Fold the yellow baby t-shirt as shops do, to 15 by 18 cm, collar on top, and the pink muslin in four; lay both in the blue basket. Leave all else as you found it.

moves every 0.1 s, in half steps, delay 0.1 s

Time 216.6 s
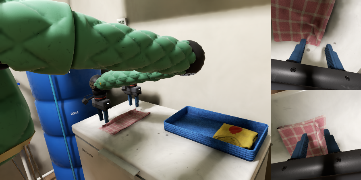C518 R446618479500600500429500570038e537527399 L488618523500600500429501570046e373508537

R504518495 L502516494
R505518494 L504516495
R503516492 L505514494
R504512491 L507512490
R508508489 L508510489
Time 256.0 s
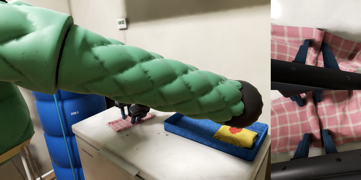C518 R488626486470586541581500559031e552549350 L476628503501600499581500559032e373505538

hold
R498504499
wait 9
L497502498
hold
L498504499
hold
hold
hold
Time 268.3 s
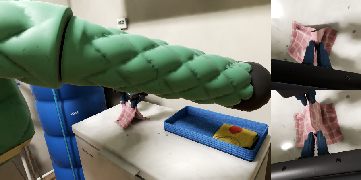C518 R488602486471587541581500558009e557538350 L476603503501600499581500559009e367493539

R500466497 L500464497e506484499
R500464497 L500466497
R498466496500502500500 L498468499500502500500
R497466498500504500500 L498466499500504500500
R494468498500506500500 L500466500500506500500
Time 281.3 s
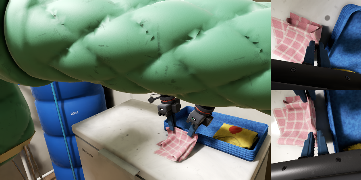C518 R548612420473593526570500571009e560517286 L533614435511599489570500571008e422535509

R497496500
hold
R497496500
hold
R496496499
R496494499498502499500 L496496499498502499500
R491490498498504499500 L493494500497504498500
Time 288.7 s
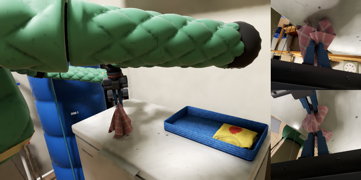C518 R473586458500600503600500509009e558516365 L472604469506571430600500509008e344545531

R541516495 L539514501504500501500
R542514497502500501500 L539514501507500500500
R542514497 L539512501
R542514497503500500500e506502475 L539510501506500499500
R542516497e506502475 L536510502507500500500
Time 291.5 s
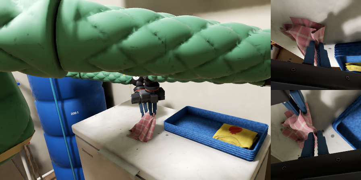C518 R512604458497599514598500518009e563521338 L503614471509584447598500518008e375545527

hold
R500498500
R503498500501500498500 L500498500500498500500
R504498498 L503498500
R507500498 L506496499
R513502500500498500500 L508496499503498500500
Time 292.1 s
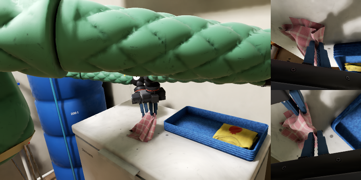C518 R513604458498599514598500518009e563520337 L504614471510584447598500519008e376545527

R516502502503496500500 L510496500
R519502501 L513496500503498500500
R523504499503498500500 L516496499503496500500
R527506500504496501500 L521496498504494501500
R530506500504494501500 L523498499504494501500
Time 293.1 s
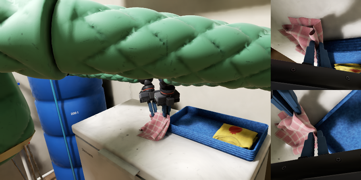C518 R530608459494598520596500526009e564521330 L516613472513588453596500527008e386543525

R537502500504492501500 L533498499506492502500
R539502501506492499500 L533498499506492502500
R540502500506494499500 L534496498504492501500
R540500500504492501500 L534496498506492499500
R538498499504492501500 L534496498506492499500
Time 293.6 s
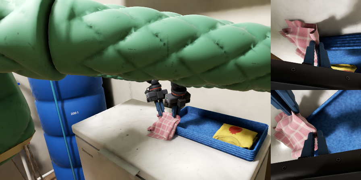C518 R541610459492597524594500533009e564521326 L526613471514590458594501534008e395542522

R540500500506492502500 L536496499504492501500
R537502500506492502500 L534496501506492502500
R537502500504492501500 L536496499506492502500
R540502500504492501500 L534498501504490501500
R540504500504492501500 L533500499506490502500
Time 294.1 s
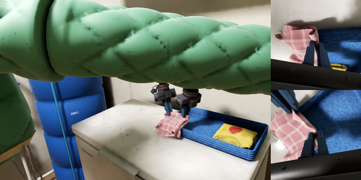C518 R553611460488595528591500541009e564522322 L537613471516592464591500541008e404540518

R537504500504490501500 L533500499506492502500
R537506500504490501500 L536500499506492502500
R539506501503492502500 L536504502508490503500
R539506501503492502500 L536506499508490503500
R537508500504490501500 L534508501506490502500
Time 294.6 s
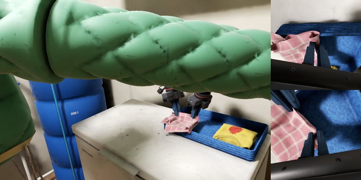C518 R564613460483594530588500548009e564524322 L547615472516594471587501549008e414539513

R537508500504490501500 L533508502506490502500
R537508500504492501500 L534506501508490503500
R537508500504492501500e497512528 L534506501508492503497
R534508501502492501500e496514532 L533508499508492503500
R533508502502492501500 L532508501505492504500
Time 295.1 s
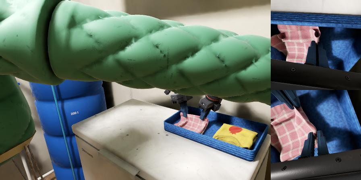C518 R575617460479592532583500556009e563526323 L558618472515596478583500556002e425538506

R530510500502492501500 L529508501505492504505
R527506500501494498500 L524508501506492502500
R521506498501494498500 L520506500506494502500
R518506499 L517504500503496502500
R516504499500496500500 L513504502503496502500
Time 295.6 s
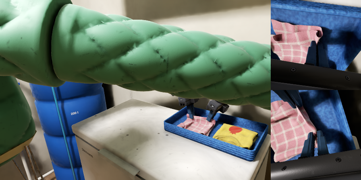C518 R584620460476592532579499561009e562529326 L566621472513598483579500561002e434537498

R512502501 L512504501503496502500
R508500499500498500500 L509502502
R506498499 L503500500503498500500
R503498500 L501498498
hold
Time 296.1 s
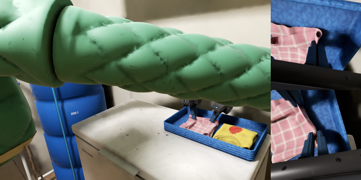C518 R587621460475592531578500563009e562530328 L569623473512598485577500564002e438537494

hold
hold
R497496500500498500500 L497496500499500502500
L499496502499498502500
R499496502499498502500 L499498504499496502500
R498498503498496503500 L500498507498496503500
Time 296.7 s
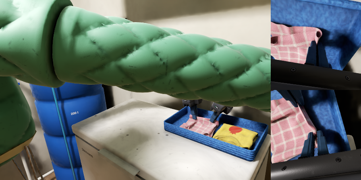C518 R587621460474592531577500564009e562530328 L569623473511598485577501564002e439537493

R496498505495496504500 L501498508496496505500
R498500503495496504500 L503498510496496505500
R498498503495494504500 L503498510496496505500
R496498502495494504500 L501498508498496503500
R498498503495496504500 L501498508498496503500
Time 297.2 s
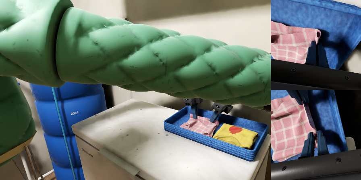C518 R587622462469592526574506567009e561531333 L571624475508598482574507567002e442537490

R498498503495496504500 L502496511496494505500
R496498505495494504500 L503496510496494505500
R495500504495494504500 L503498510498496506500
R498500503498496503500 L501498508499496504500
R499498502498496503500 L500498507498496503500
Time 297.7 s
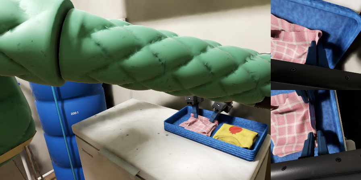C518 R587623463465591520570512570009e561532338 L573624478504598479571512570002e446537485

hold
R497496500497498500500 L496496502
hold
hold
hold
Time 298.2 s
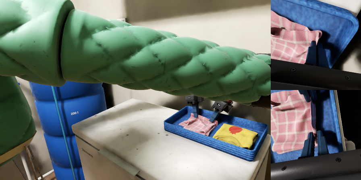C518 R587623463463591518569514571009e560532341 L573624479503597478570514571002e447537484

R498496499500500500506 L497496500499500502510
R499496502500500500510 L499494502499500502514
L497492500
R500492503 L497488500
R505486506 L498482503
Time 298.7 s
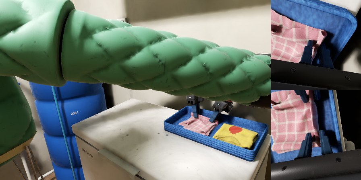C518 R587623463463591518569514571019e560532341 L573624479502597477569515570016e448537482

R507482510 L501476506
R507476510 L500472507
R504468508 L500468507
R500474503 L496476505
R497484498501498498503 L494486501501500498503
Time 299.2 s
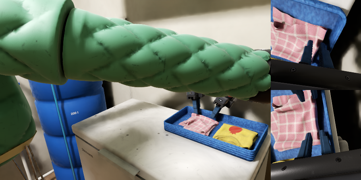C518 R590618466463591518569514571019e560530343 L574618481502597477569515570016e448534483

R495484494501494496500 L492488501
R494476491502492494500 L490482503501498496500
R494470488503488492500 L488478503499498494500
R491466486502484491504 L484476508499500494506
R486460485503482490500 L482470507500500493500
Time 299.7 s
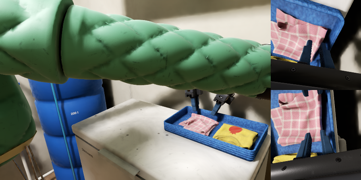C518 R589613463466592517563509577026e562527340 L573615482505597478569512571025e445533489

R485462484503480490500 L481466509502500491504
R477474488503476490500 L480464510502500491500
R469492495500474490505 L477466511500500493504
R468500496499474492500e497498525 L472472511499500494500
R465500497500474490500 L468476513498502493503
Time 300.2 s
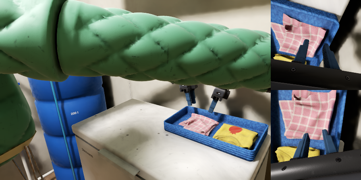C518 R583607460472595512546502589031e563523335 L568606485512597479570506571033e435530500

R465498497500474490500 L465482517498504493500
R464498495500472490506 L463484517496506495503
R466498495502472491500 L462484514495506496500
R468498496502474491500 L462484514496504495504
R467498498499474492500 L464486515496504495500
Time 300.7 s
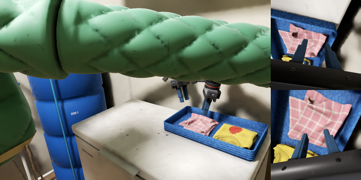C518 R575608459478597506522498598037e564520334 L558602489517596476573504568043e424530509

R465500497499474492505 L463486517496506495503
R467500498500474490500 L464486515496506495500
R468498496500474490500 L463486517495504496504
R467496498500474490500 L464484515495506496500
R465498497502474491505 L461484516496506495503
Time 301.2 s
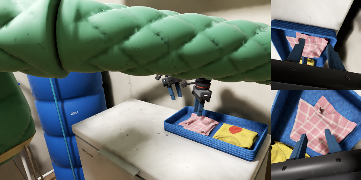C518 R566608459486599502496498600042e564519335 L549599493520594472576503565050e413531517

R465500497502474491500 L461484516496504495500
R468500496500472490500 L463484517496504495503
R468498499500474490500 L465486517496506495500
R468498499500478493504 L467488515496506495500
R474500498500480493500 L470488510
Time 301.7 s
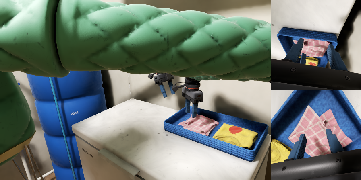C518 R558609458495600500472498596051e564518335 L540596498523592468580501560056e401531523

R477498498499482494500 L476488509497502498504
R481496499499486494500 L481490506497504498500
R486496499501490496500 L482494507
R490498500500492497500 L486494505
R493498500 L490496503
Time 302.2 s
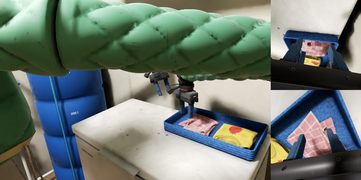C518 R553609458500600500459500591051e564517336 L534594500524591466581501559060e395532526

hold
hold
hold
R496498499501502498500
R494500501501506498500
R492504501500512500500
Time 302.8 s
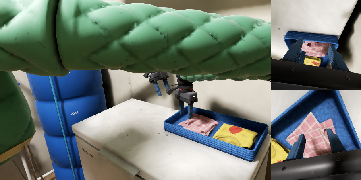C518 R553610458500600500459500591051e564517336 L534594500524591466581501559060e394532526

R492506501500520500500e496506522
R490510503500526500500 L497496500
R489512504498528499503
R488514503498530499500
R489512504500530500500
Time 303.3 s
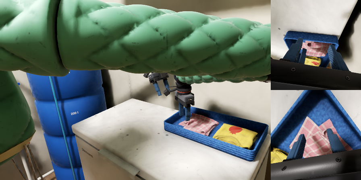C518 R551613458500600499479501598051e564518338 L534594500524591466581501559060e394531526

R489514504500532500500
R488516503500532500500
R489516502500526500500
R492518501500520500500
R494522501500512500500
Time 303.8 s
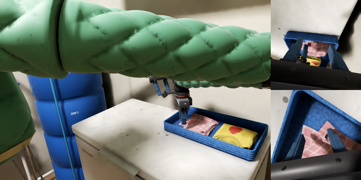C518 R549618459500600499507501600054e563522340 L534594500524591466581501559060e394531526

R494524501
R497522500
R499518502
R497512500 L497496498500500497500
R496506499
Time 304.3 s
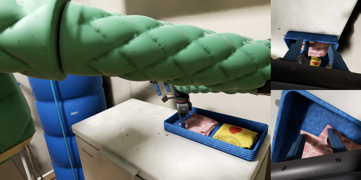C518 R549625460500600499510501599054e562526341 L534594500524591466581501559060e394531526

L497496500500500500500
hold
hold
hold
hold
R497500500
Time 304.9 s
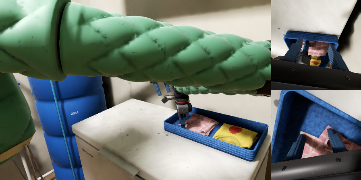C518 R549625460500600499510501599054e561526341 L534594500524591466581501559060e394532526

R497502500
R497502498
R498502499498500499497
R498502499498500499496
R497502500500500500509
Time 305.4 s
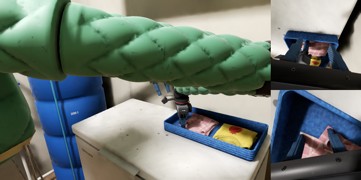C518 R549626460500600499510501599050e561527341 L534594500524591466581501559060e394532526

hold
R497502498
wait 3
R497502498500500500496
R496502499
R496502502500500500492
hold
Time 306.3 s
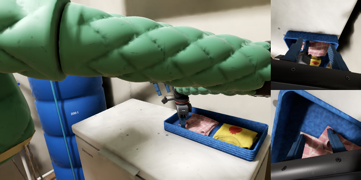C518 R548626460500600499510501599052e561527341 L534594500524591466581501559060e394532526

R494502501500500500496
R494502501
R496502502500500500496
R496502502
R494502501500500500496
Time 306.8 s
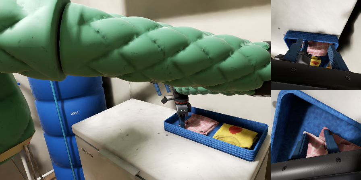C518 R548626460500600499510501599037e561527342 L534594500524591466581501559060e394532526

R494502501
R494502501500500500496
R496502502
R496502502500500500496
R496502502
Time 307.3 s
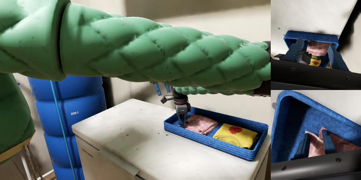C518 R548626461500600499510501599029e561527343 L534594500524591466581501559060e394532526

R494500501500500500496
R494502501
R496502502500500500495
R496502502
R496502502
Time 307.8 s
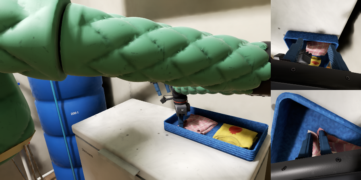C518 R547626462500600499510501599017e561527344 L534594500524591466581501559060e394532526

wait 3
R496502499
hold
hold
R496498499
R496494499
R497484500
R498476499501500498503
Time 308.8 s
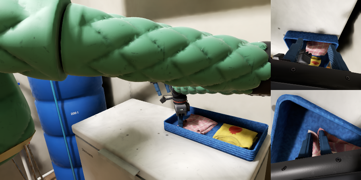C518 R547626462500600499510501599016e561527344 L534594500524591465581501559060e394532526

R498470499
R497466500500502500512
R503468502502512501500
R511472506502522501511
R512474507500526500500
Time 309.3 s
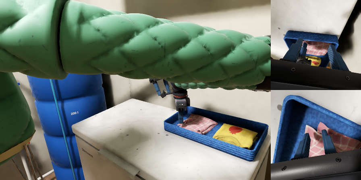C518 R548619462500600500516500599038e562524342 L534594500524591466581501559060e394531526

R511474508500526500510
R511474508500526500500
R511474506501526498508 L496498499
R508476506501524498500
R506480505500520500503
